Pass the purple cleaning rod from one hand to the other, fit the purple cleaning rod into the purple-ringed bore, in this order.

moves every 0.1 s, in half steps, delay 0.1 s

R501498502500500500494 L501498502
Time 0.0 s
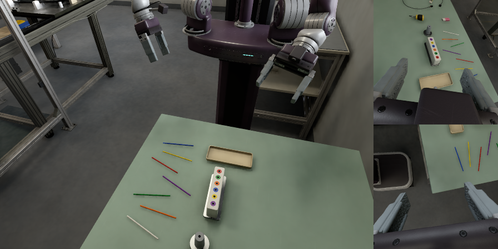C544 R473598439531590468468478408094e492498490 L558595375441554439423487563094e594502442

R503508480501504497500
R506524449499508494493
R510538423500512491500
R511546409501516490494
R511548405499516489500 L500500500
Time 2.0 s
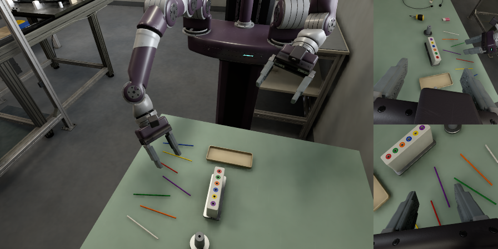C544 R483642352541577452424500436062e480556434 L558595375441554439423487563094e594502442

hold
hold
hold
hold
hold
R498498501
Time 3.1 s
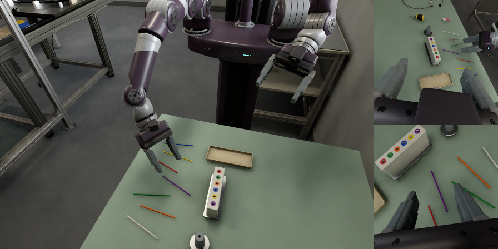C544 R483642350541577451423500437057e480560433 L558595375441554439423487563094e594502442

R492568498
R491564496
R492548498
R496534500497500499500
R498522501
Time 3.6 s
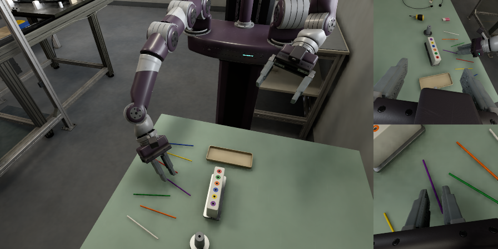C544 R481658348541577451423501436024e479577432 L558595375441554439423487563094e594502442

R498514501
R498506501
hold
hold
R499502503501500502476
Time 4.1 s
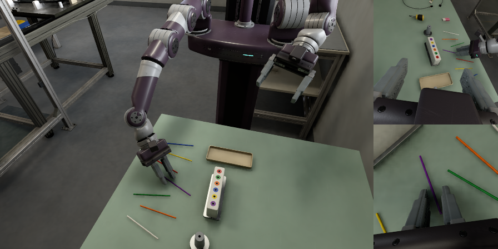C544 R480661348541576450423500436024e479582432 L558595375441554439423487563094e594502442

hold
hold
hold
hold
hold
R502482503 L486488476498512501492
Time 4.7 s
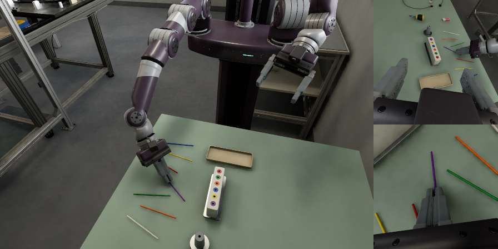C544 R480661348541577450423500436003e479582432 L558595375441554439423487563094e594502442

R506464506500498500500 L474482450496526500484
R516450512496492500500 L474488453494532497500
R528450521492484502500 L475498472490534494491
R537448530489478504500 L475504489486536492500
R543450536489476504500 L476510498483534491492
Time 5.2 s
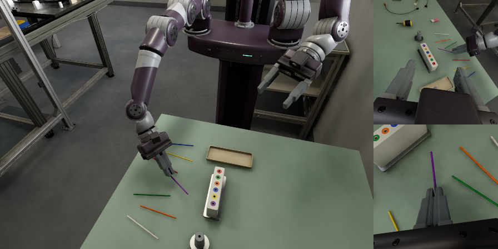C544 R482654350542576450425498434003e479569432 L553593366432553449436490576069e595505433

R543452536489476504500 L479514503483534491500
R541452537488474502500 L478516505485534490492
R541450537488474502500 L479516507484532488500
R541448537489476504500 L481518511483532489492
R539446538489476504500 L482520512484532488500
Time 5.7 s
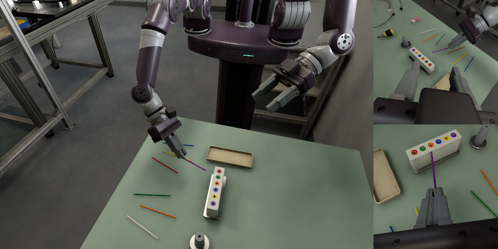C544 R494640359550571451443485419003e482552435 L546597366422554467467509594053e594509425

R540444539488474502500 L482520512484532488500
R539442540488474502500 L483522514484532488500
R537438541486476503500 L483522514483532486500
R536438540487476505500 L483522514483532486500
R534440541489476504500 L485522515484532488500
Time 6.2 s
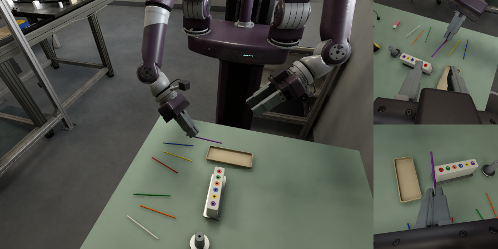C544 R504626368557568454462472412003e486536441 L542603369421559483498525597045e592514420

R529446536489480501500 L489522513487528489500
R523458529491484500500 L490518510488522491500
R514476517496490500500 L492508507492514493500
hold
R501496502500498500500
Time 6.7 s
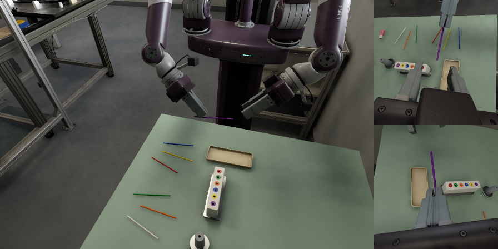C544 R510614376562565457476464410003e489527447 L539609371424565494523535591045e589516417

hold
hold
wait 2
R500498504 L500498504
hold
L500498504
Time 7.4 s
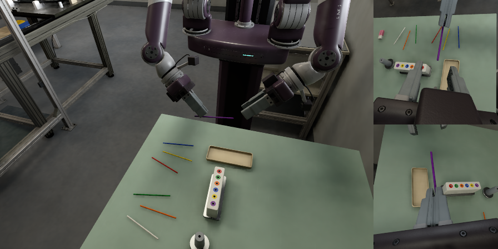C544 R511614376563566458477464410003e489527447 L539608371424565494523535591045e589516417

hold
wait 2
L479520503501502497489
L457542506499504494479
L454542503
R499498503 L464530502499500498500
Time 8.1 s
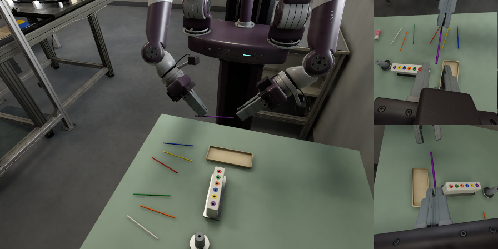C544 R511614376563566458477464410003e489526447 L534613372426567495525535590024e586519415

L482514501
hold
hold
L501498502500500500476
L499500503
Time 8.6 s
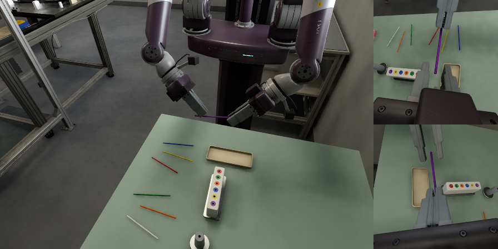C544 R511614376563566458477464410003e489526447 L530617372426567495526535590024e583522413

hold
R501498502 L499498503
R501498502498500501500
hold
hold
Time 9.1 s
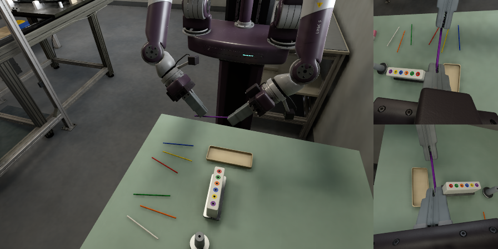C544 R511614376562566458477464410002e489526447 L530617371426567495526535590003e582522413

R501498502500500500528
hold
hold
hold
R500496504500500500506 L501496502
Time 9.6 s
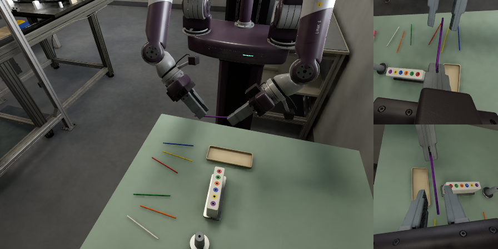C544 R511614376562566458477464410030e489526447 L529617372426567495526534590003e582522413

R491490509 L508490498495504498500
R483482514500500500506 L512486493491508496500
R475474512500502500500 L506488485484514493500
R472474507502504499507 L495494478480520488500
R471480493503508498500 L487500473476524486500
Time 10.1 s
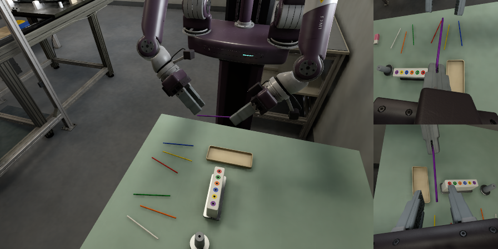C544 R507610378562566457476464410050e488524449 L531615369428570495534541585003e583521413

R470486480503514498506 L488502470473524485500
R474488473503516498500 L488500470472524486500
R476490474505516497507 L491498471473524488500
R476492474505516497500 L489498472474524487500
R475492472503516498506 L488500470473522485500
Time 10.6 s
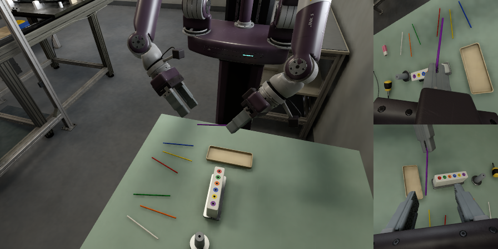C544 R500607373558566453465468412062e486524450 L528616361436576494556552565003e579522412

R475492472503516496500 L488500470473524485500
R475490472503514496506 L490498469474524487500
R476492474505514497500 L491498471474524487500
R476492474505516497507 L490498469473524488500
R475490472503516498500 L488498470473524488500
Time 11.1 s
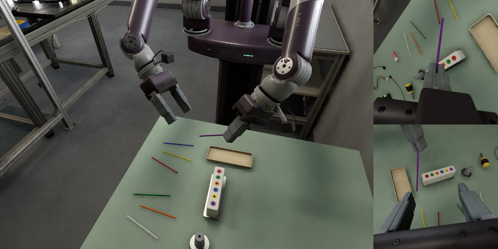C544 R493605364553567448451474417082e484527447 L524616352445582488576556534003e576525410

R475492472503516498506 L488498470474524487500
R475492472503516498500 L490498469473524485500
R475490472503516498507 L490498469472524486500
R478492473503516498500 L488498470473524488500
R478492473503516498500 L488498470474524487500
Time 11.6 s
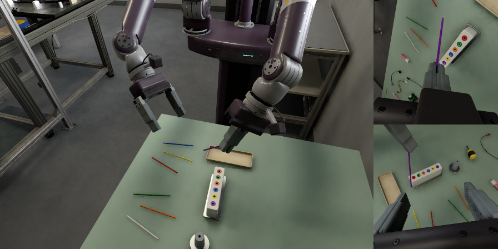C544 R486603356547568444439479424094e483530445 L521617343451585479587550501003e572528408

R476492474505516497500 L490496469474524487500
R475490472503516498500 L489496467473524488500
R475492472503516498500 L488498470472524486500
R476492474503516498500 L488498470473524485500
R476492474503516498500 L490496469474524487500
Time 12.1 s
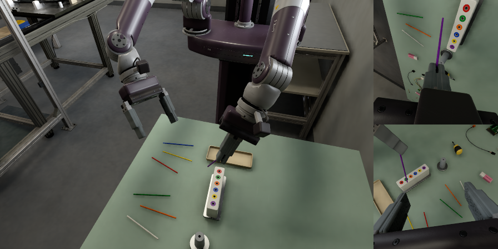C544 R479602348540570440428484433094e481534442 L517616334456585470589535470003e568532407

R476490474503516498500 L489496467473524488500
R476492474503516498500 L487496468473524488500
R476492474503514496500 L488496470474522487500
R479492475503514496500 L488496470474522487500
R481492478503514498500 L488496470474522487500
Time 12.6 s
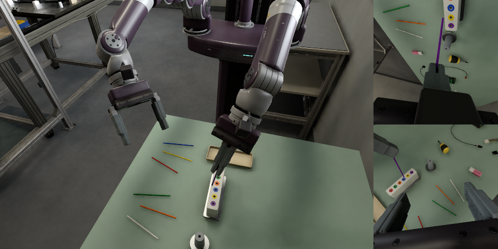C544 R472600341534571438419489443094e480540439 L514616325459581459582514445003e566537405

R484494484502512499500 L492498477479518491500
R488496486502508499500 L496496484484514493500
L499496494
R500496500500502500500 L500498500497502499500
hold
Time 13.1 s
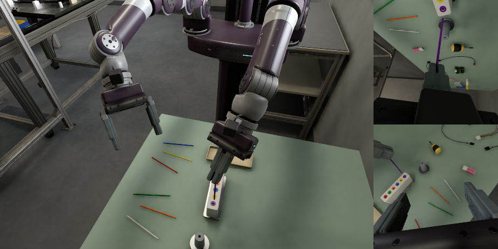C544 R469599337530572438415491449094e479547436 L512616319459578454575500433003e564541403

hold
hold
hold
L500510504
L499522507
L498524505
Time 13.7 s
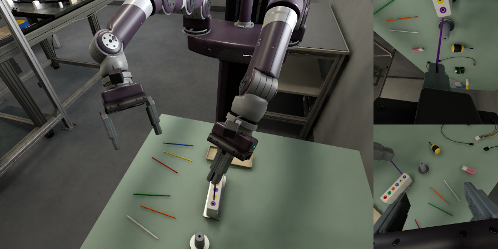C544 R469599337530572438414491449094e479547436 L512617320459578454575500433003e564541403

L499518503
L502510503
hold
R500498504 L502498503
hold
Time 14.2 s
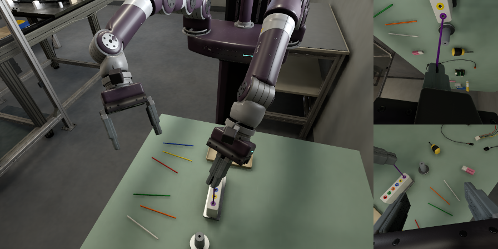C544 R469599337530572437414491449094e479547436 L512621320458578453575500433003e563544403

L501500502
L501506502
L501512502
L502516503
L502518503
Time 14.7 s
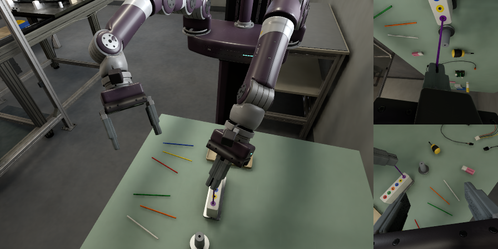C544 R469599337530572437414491449094e479547436 L511623320458578454575500433003e563545402

L502524503
L501528502
L501530502
L501528502
L502526503
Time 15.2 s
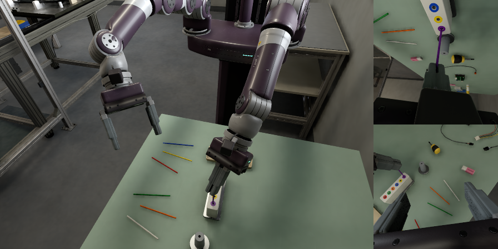C544 R469599337530572437414491449094e479547436 L511631320459578454575500433003e563550401

L502520503
L502514503
L502510503
hold
hold
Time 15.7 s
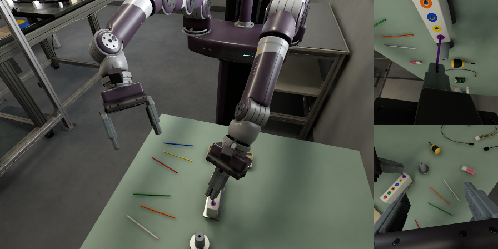C544 R469599337530572437414491449094e479547436 L511635320458578453574500433002e562553400

hold
L502504503500500500529
hold
hold
hold
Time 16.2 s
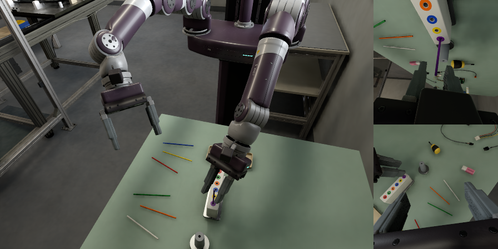C544 R469599337530572438414491449094e479547436 L512636320458578453575500433032e562554400

L505494504500500500516
L513476516
L525456528500500500515
L529438536
L533434543500500500516
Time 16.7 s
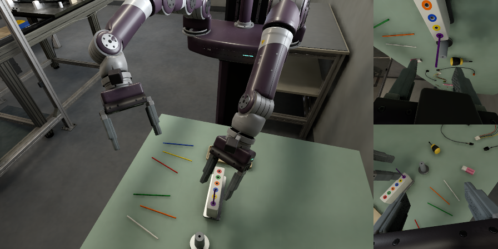C544 R469599337530572438414491449094e479547436 L515630323458578453575500433063e564548402

L533432543
L530434541502502499515
L524444535
L518456529
L511476519
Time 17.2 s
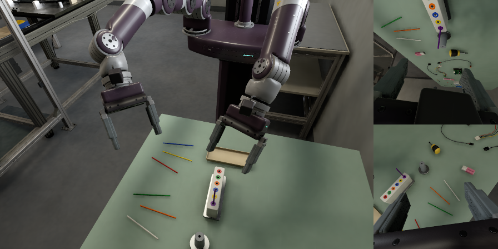C544 R469599337530572438414491449094e479547436 L522614333458578453574500433094e570530411

hold
hold
hold
R502498503
hold
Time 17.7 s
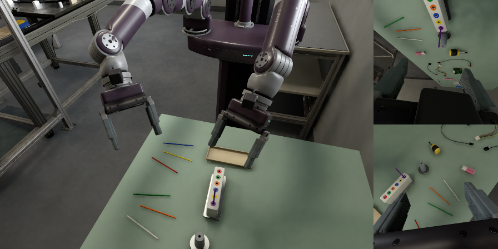C544 R469599337530572438414491449094e479547436 L523612334458578454574500433094e571527413

hold
hold
hold
hold
hold
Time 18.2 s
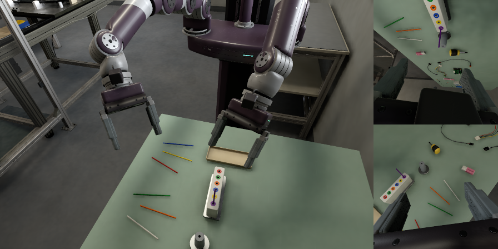C544 R469599337530572437414491449094e479547436 L523612334458578454574500433094e571527413

hold
hold
hold
hold
hold
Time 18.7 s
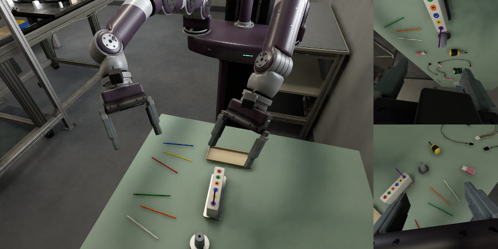C544 R469599337530572438414491449094e479547436 L523612334458578454574500433094e571527413

done
